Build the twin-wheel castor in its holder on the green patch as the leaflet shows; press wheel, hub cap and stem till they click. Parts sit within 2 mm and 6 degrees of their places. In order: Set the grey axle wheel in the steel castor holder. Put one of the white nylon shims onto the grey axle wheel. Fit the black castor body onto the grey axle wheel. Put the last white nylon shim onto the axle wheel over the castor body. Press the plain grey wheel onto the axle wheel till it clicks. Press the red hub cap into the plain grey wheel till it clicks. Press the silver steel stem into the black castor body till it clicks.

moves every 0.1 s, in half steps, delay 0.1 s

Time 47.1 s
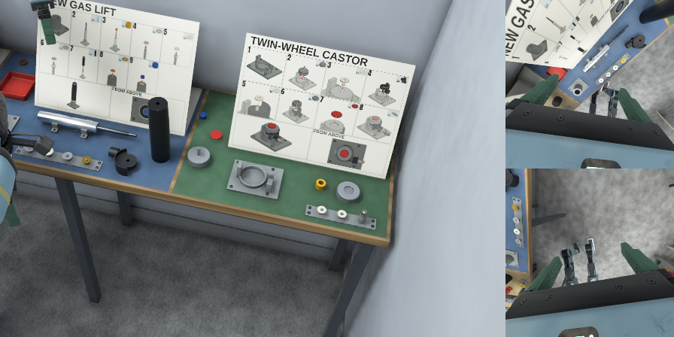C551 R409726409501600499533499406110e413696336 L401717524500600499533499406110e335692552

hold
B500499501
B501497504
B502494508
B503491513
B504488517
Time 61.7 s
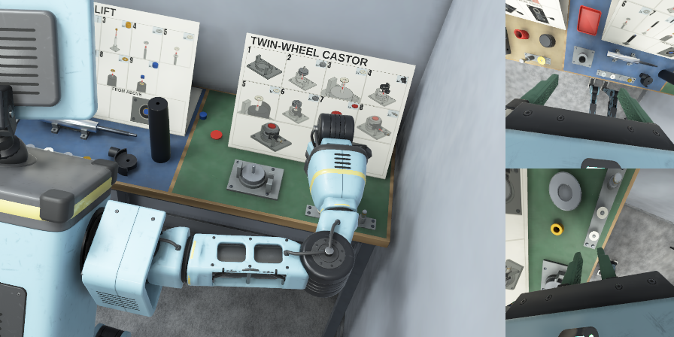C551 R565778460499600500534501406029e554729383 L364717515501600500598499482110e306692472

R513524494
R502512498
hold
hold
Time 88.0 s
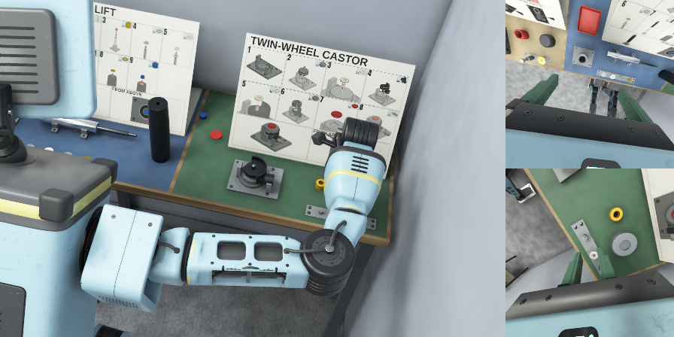C551 R575778458498600501544500590028e554728384 L364717515501600500598499482110e306691472

R511522494
hold
hold
hold
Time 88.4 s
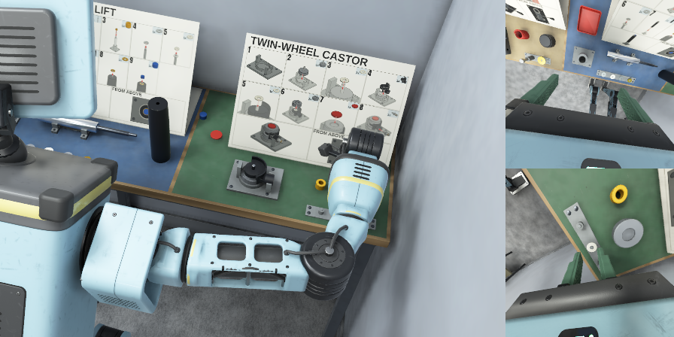C551 R578781457500600500543500590028e554728383 L364717515501600500598499482110e306691472

hold
hold
R501510504
R503520506
R503530506
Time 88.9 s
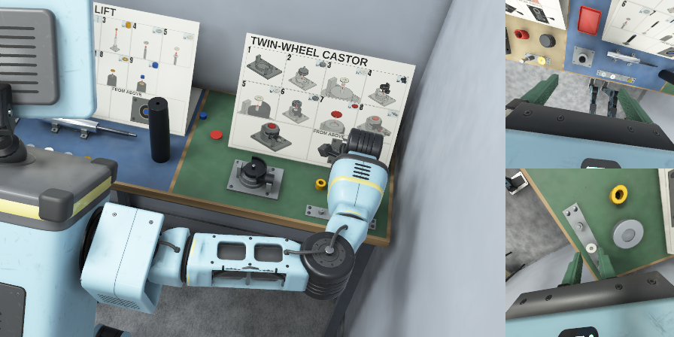C551 R578783457500600500543500590028e554729384 L364717515501600500598499482110e306691472

R501536504500500498500
R500530502
R500520500
hold
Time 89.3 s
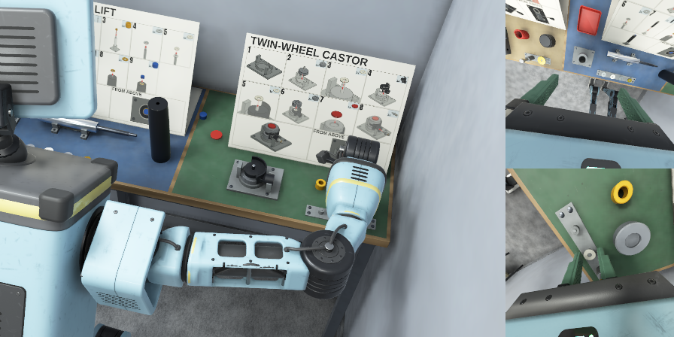C551 R578789458501600500544500590028e554729385 L364717515501600500598499482110e306691472

hold
R500500500500500500491
hold
hold
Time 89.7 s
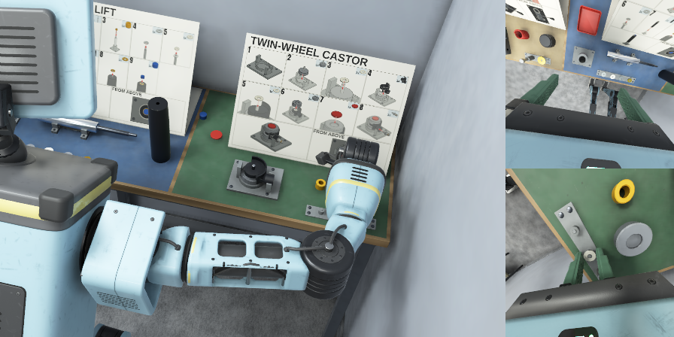C551 R578790458501600500544500590021e554729385 L364717515501600500598499482110e306691472

R500500500500500500497
hold
R500494500
R500488500
R500486500
R500488500
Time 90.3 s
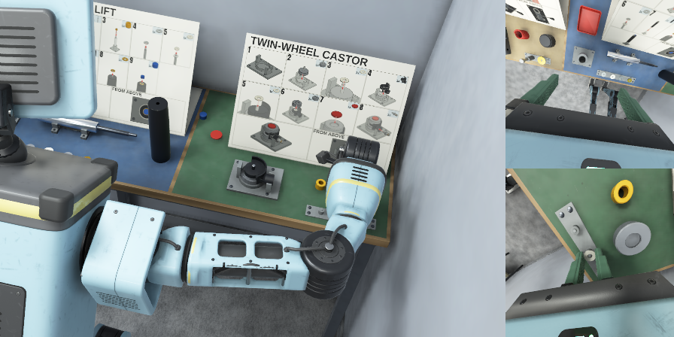C551 R578788458501600500543500590021e554729384 L364717515501600500598499482110e306691472

hold
hold
hold
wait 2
R490490504
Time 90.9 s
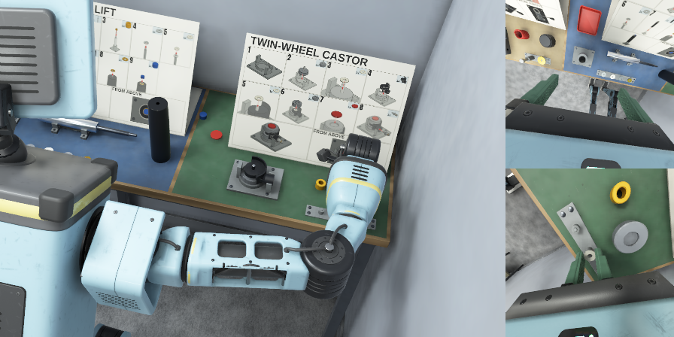C551 R578787458501600500544500590021e554729384 L364717515501600500598499482110e306691472

R477480510
R453476524
R427476534
R411478541500500502500
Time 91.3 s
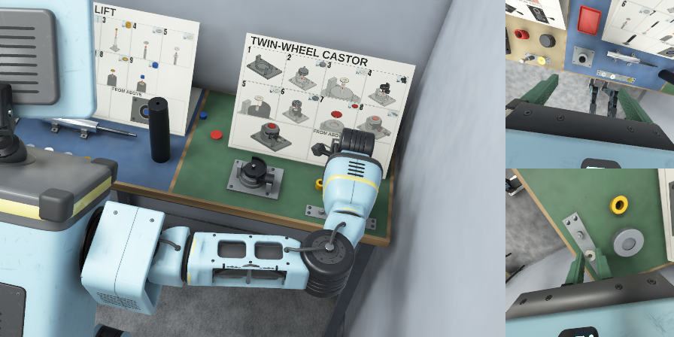C551 R573783460501600500543499590021e554728385 L364717515501600500598499482110e306691472

R406480544
R404482544e499482541 Le502500500
R404482544
R406480544
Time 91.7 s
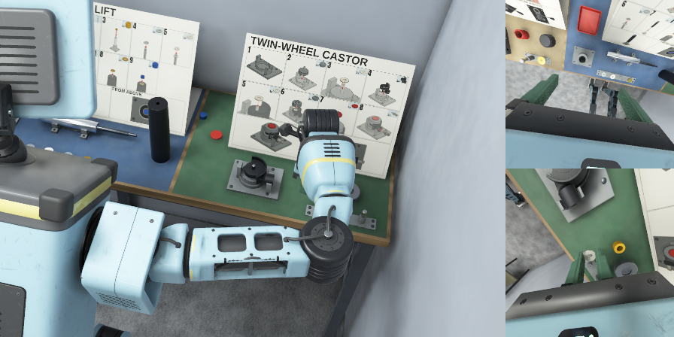C551 R550778471500600500544500590021e553725394 L364717515500600500598499482110e306692472

R406484544
R408486543500500502500e487480559
R417492538e486478553
R439500526
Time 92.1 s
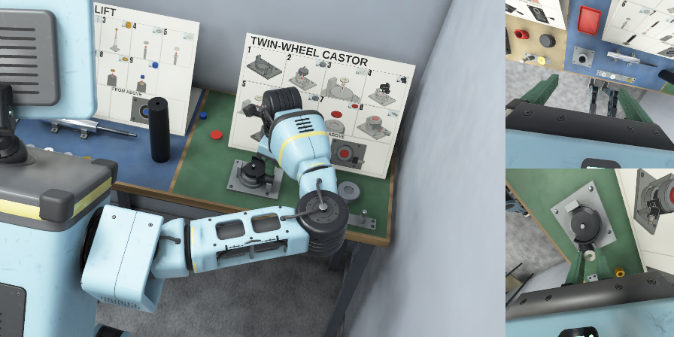C551 R532775479500600500544500590021e552722404 L364717515501600500598499482110e306692472

R466508516
R487508506
hold
R500500500
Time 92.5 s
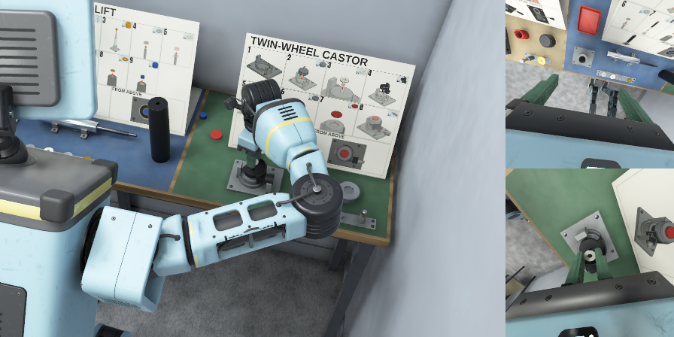C551 R523776483500600500544500590021e550720410 L364717515501600500598499482110e306692472

hold
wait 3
R500504500
R500510500
R502512500
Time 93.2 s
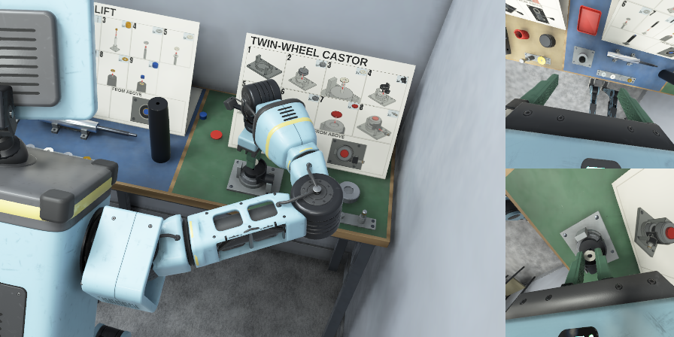C551 R523777483500600500544500590021e550720410 L364717515501600500598499482110e306692472

R502512500
R500514500500500502500
R500514500
R500516500
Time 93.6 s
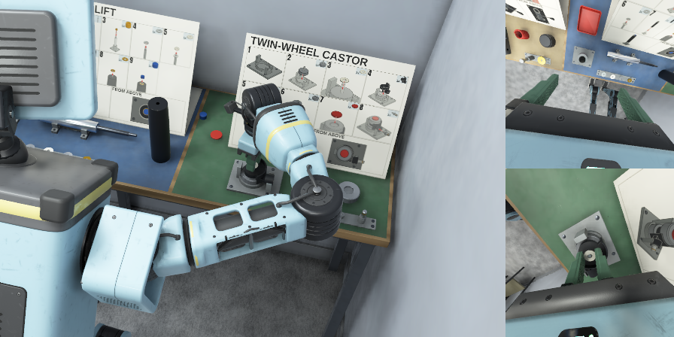C551 R523780483499600500543500590021e550721410 L364717515501600500598499482110e306692472

R500516500
hold
hold
hold
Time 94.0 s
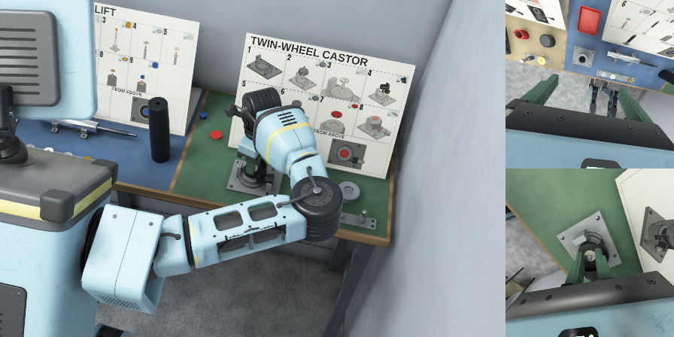C551 R523782483499600500544500590021e550722410 L364717515501600500598499482110e306692472

R500500500
hold
hold
R500500500500500500509
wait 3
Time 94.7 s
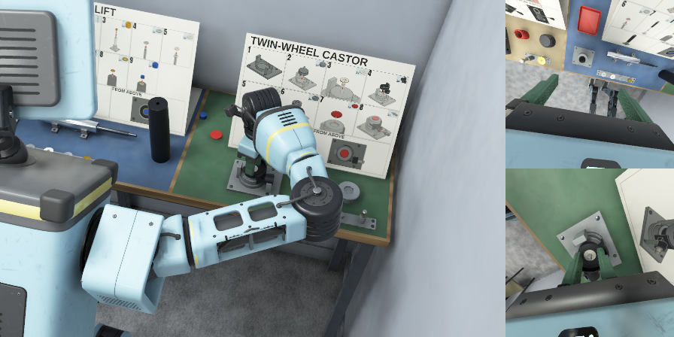C551 R523782483499600500544500590030e550722410 L364717515501600500598499482110e306692472

R500494500
R500482500
R514470498500502500500
R541468493500506500500
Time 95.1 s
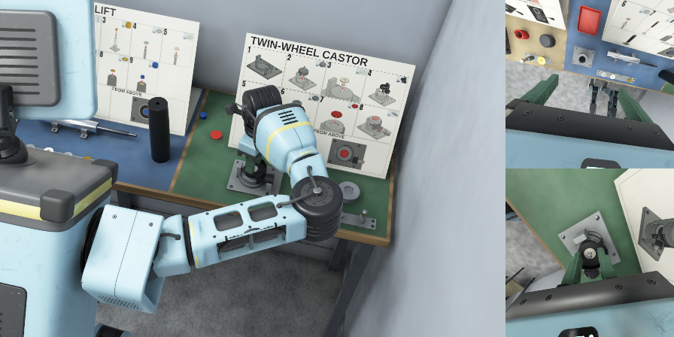C551 R524778482499600500544500590030e550721409 L364717515501600500598499482110e306692472

R569474491500510500540
R589486487500510498540
R599496486500512498540e506502473
R601502485500512500540e505502479
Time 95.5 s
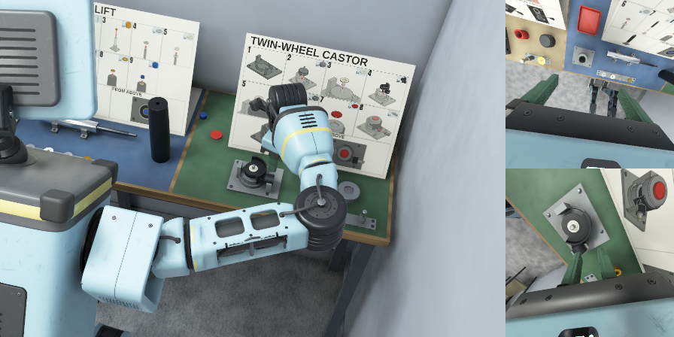C551 R542775480499600500551500586030e552722403 L364717515501600500598499482110e306692472

R601500487500512500540e503504483
R601500485500512498537e503506491
R603500485500514498500e500500502
R601504485500514498500
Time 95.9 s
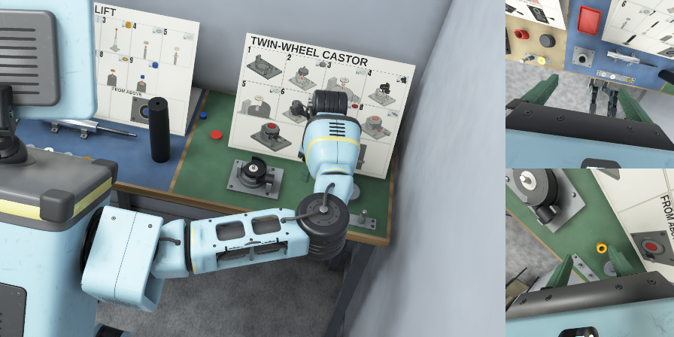C551 R565775477499600500559501581074e552723401 L364717515501600500598499482110e306692472

R595510488500512498500
R585522488500510498500
R563528492500508498500
R534530495
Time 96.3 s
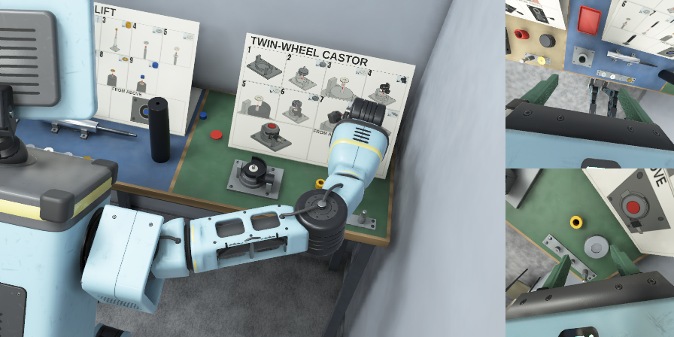C551 R582778475499600500565501576074e552723403 L364717515501600500598499482110e306692472

R510522500
hold
R500502500
hold
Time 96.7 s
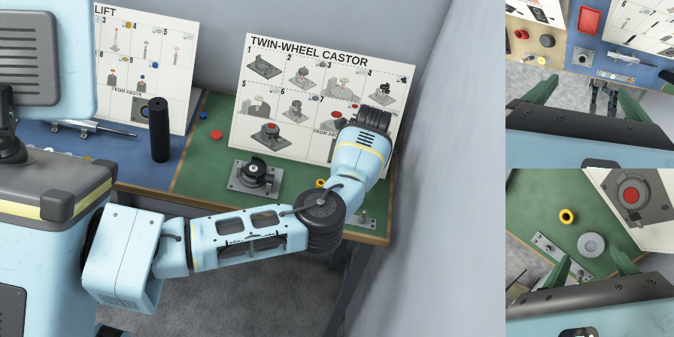C551 R584782475500600500566500575074e552725405 L364717515501600500598499482110e306692472

hold
hold
R499508506
R498518511502500502500
R499530508
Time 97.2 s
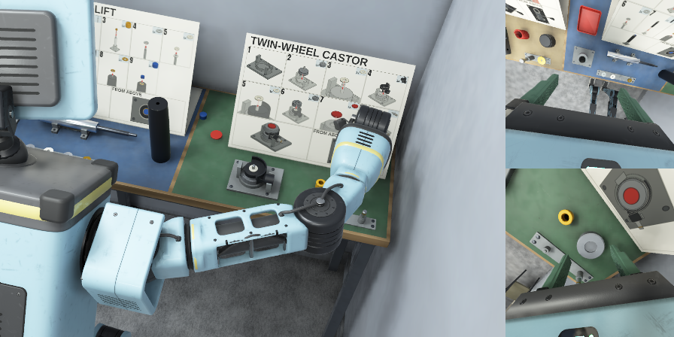C551 R584784476499600501566500576074e551725406 L364717515501600500598499482110e306692472

R500536502
R500530502
R500520500
hold
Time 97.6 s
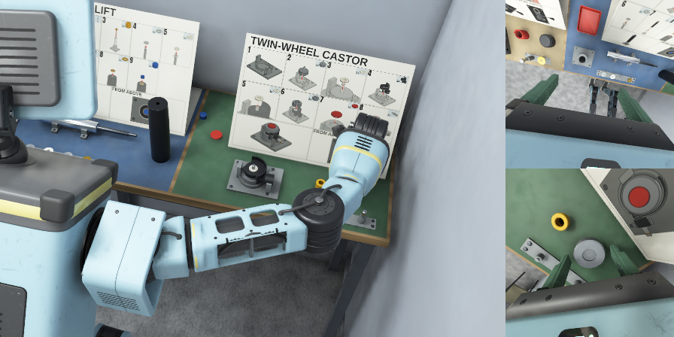C551 R584790477499600501566500575074e551727407 L364717515501600500598499482110e306692472

hold
R500500500500500500460
R500500500500500500460
R500502500500500500460
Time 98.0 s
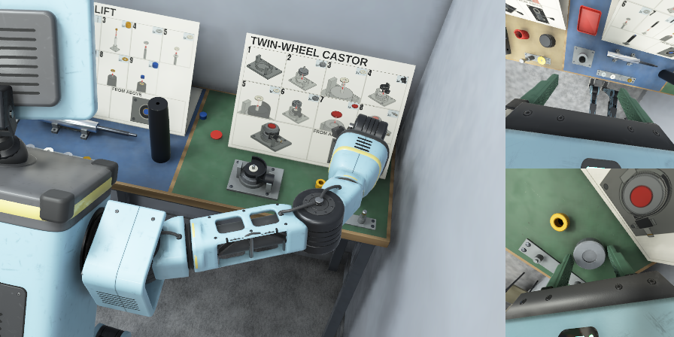C551 R584790476499600501566500575057e551727407 L364717515501600500598499482110e306692472

R500500500500500500490
R500500500500500500490
R500500500500500500490
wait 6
R500490500
R496478501
R482462503500498500500
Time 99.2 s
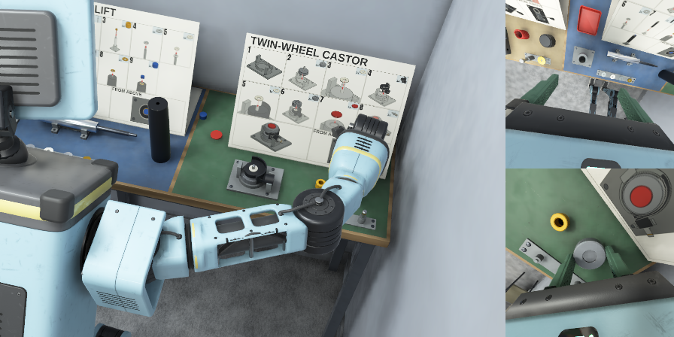C551 R584789476499600501566500575057e551727406 L364717515501600500598499482110e306692472

R462452506500496500500
R433454509500492500500
R411464511500488500500e501486482
R400470510498488500500e500484488
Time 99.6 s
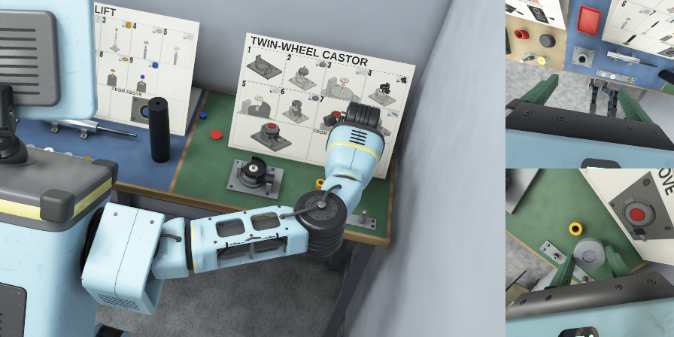C551 R573780478500600501562499578057e552724402 L364717515501600500598499482110e306692472

R397474513498488502500
R395476513500488502500
R395476513500486500500
R397476513500486500500
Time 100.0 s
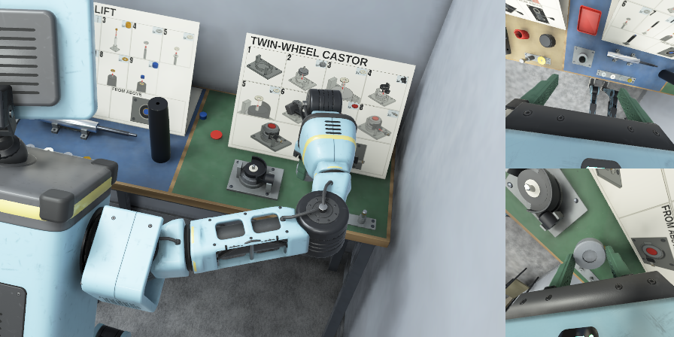C551 R551774480500600501555499584057e552722403 L364717515501600500598499482110e306692472

R397478513500488502500
R402488510498488502500e491484530
R413500510498488500500e490480528
R442514507e493492521
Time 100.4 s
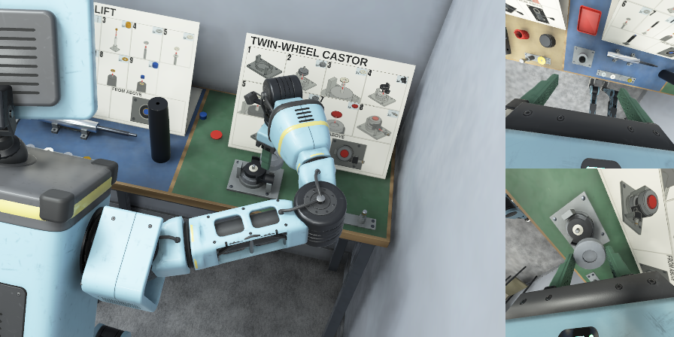C551 R531770482500600500547500588057e551720407 L364717515501600500598499482110e306692472

R472522503
R492518499500498502500
R500506500
hold
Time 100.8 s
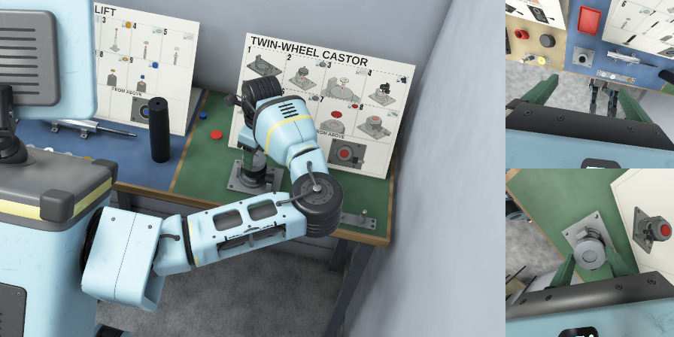C551 R523774483500600500544500590057e550719410 L364717515501600500598499482110e306692472

hold
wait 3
R500506500
R500512500
R500514500
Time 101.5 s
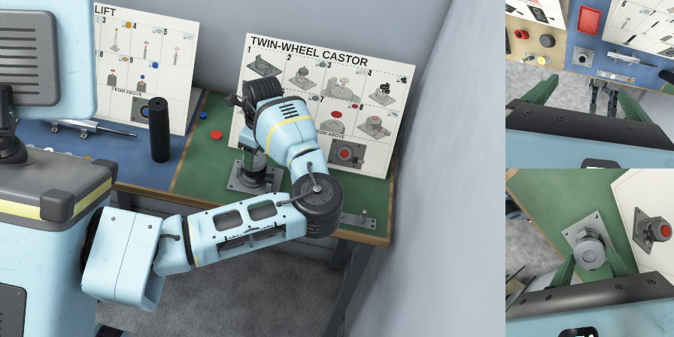C551 R523775483500600500544500590057e550720410 L364717515501600500598499482110e306692472

R500514500
R500516498
R500518498
R500520500502500502500
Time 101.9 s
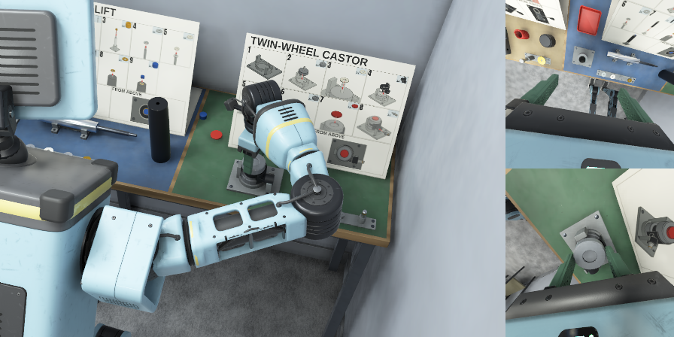C551 R523778482500600500544500590057e550721410 L364717515501600500598499482110e306692472

R500520500
R500528500500500500500
R500536500
R500536500
